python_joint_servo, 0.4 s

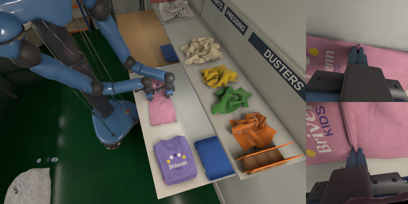R joints -49 25 66 0 -87 2, 424 180 16, 5 6 -100, 73 -69 0, 5. L joints 9 14 82 0 -97 38, 521 281 16, 0 0 -100, 72 -69 0, 4. Torso joints 717. Base. Camera 830 -284 1002, -33 40 -86, 80 59 -3
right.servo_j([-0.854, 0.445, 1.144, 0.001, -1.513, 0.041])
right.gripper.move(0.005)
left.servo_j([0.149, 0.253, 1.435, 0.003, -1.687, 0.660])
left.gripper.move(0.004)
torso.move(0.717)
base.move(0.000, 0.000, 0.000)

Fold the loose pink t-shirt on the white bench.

right.servo_j([-0.854, 0.434, 1.169, 0.001, -1.520, 0.041])
right.gripper.move(0.000)
left.servo_j([0.142, 0.243, 1.456, -0.009, -1.685, 0.666])
left.gripper.move(0.005)
